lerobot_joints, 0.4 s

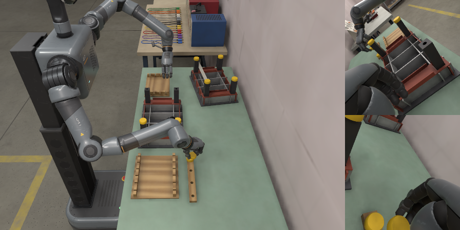R joints 14 29 -15 93 46 -64 -23, 593 -232 89, 1 0 -100, 77 64 1, 29, tips 16 23 123, 25 69 125, 6 68 124, -13 42 57. L joints 80 91 -106 99 146 -54 -97, 462 358 178, 1 0 -100, -1 100 0, 44, tips 17 -16 124, 26 -77 124, 6 -77 125, -15 -77 121. Torso joints 788. Base. Camera 489 -1073 1044, 1 76 -64, 100 -1 -1
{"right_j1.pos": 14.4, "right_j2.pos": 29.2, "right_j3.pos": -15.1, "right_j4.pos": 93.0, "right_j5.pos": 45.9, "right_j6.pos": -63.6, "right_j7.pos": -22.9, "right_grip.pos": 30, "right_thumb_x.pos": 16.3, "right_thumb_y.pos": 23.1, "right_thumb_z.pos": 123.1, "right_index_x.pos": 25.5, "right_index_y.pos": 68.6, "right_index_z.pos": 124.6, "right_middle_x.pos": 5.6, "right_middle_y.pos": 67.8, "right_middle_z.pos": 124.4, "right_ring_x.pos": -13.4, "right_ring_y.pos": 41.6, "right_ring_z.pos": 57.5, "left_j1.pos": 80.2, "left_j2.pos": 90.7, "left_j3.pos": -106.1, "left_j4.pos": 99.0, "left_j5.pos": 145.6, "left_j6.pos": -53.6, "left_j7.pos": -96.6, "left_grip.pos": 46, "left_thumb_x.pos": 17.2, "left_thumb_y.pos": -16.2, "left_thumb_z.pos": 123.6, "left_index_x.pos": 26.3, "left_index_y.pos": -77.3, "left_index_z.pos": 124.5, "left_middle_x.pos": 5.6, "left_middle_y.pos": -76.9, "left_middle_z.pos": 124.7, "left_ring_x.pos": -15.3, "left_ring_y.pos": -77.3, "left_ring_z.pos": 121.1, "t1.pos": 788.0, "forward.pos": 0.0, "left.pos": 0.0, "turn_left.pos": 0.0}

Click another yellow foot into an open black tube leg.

{"right_j1.pos": 20.0, "right_j2.pos": 22.2, "right_j3.pos": -22.5, "right_j4.pos": 94.9, "right_j5.pos": 35.6, "right_j6.pos": -66.6, "right_j7.pos": -10.9, "right_grip.pos": 15, "right_thumb_x.pos": 21.7, "right_thumb_y.pos": 61.6, "right_thumb_z.pos": 107.6, "right_index_x.pos": 23.5, "right_index_y.pos": 47.7, "right_index_z.pos": 117.3, "right_middle_x.pos": 5.6, "right_middle_y.pos": 47.9, "right_middle_z.pos": 116.1, "right_ring_x.pos": -13.2, "right_ring_y.pos": 41.4, "right_ring_z.pos": 57.5, "left_j1.pos": 80.2, "left_j2.pos": 90.8, "left_j3.pos": -106.1, "left_j4.pos": 99.1, "left_j5.pos": 145.6, "left_j6.pos": -53.7, "left_j7.pos": -96.5, "left_grip.pos": 46, "left_thumb_x.pos": 17.1, "left_thumb_y.pos": -16.1, "left_thumb_z.pos": 123.6, "left_index_x.pos": 26.4, "left_index_y.pos": -77.3, "left_index_z.pos": 124.5, "left_middle_x.pos": 5.6, "left_middle_y.pos": -77.8, "left_middle_z.pos": 124.7, "left_ring_x.pos": -15.0, "left_ring_y.pos": -76.7, "left_ring_z.pos": 121.0, "t1.pos": 787.5, "forward.pos": 0.0, "left.pos": 0.0, "turn_left.pos": 0.0}
